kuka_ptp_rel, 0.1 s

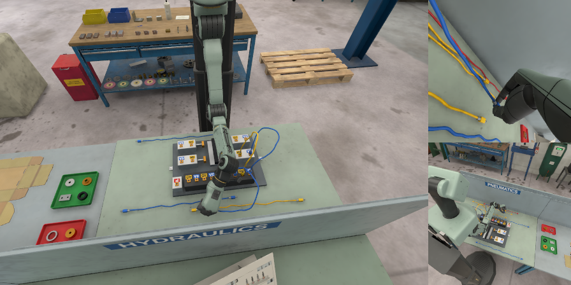R joints -11 24 75 -37 -66 10, 734 -8 92, 0 -51 -86, 100 -7 4, 0, tips 19 43 148, 22 69 150, 8 54 76, -14 51 67. Torso joints 745. Base. Camera 1073 67 1033, -62 -4 -79, -5 100 -1

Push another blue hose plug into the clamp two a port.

PTP_REL {A1 1.08, A2 -0.73, A3 5.06, A4 3.96, A5 -2.95, A6 -3.40}
SET_thumb({thumb_x 1.0, thumb_y 4.1, thumb_z -2.6})
SET_index({index_x 1.1, index_y -3.6, index_z -2.6})
